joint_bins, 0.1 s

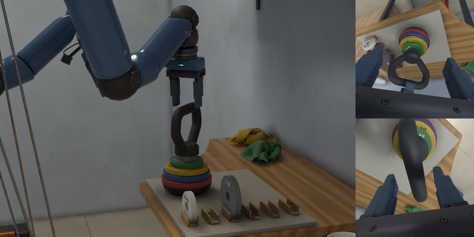R joints -14 20 97 0 -113 -3, 541 -97 267, 8 2 -100, -30 96 0, 56. L joints -6 1 125 24 -110 -45, 438 92 295, 17 -41 -90, 89 45 -3, 94. Torso joints 839. Base. Camera -609 -1187 580, 70 68 -22, 70 -72 -1

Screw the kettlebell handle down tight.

128 127 121 128 133 128 153 128 128 128 128 128 128 255 128 128 128 128
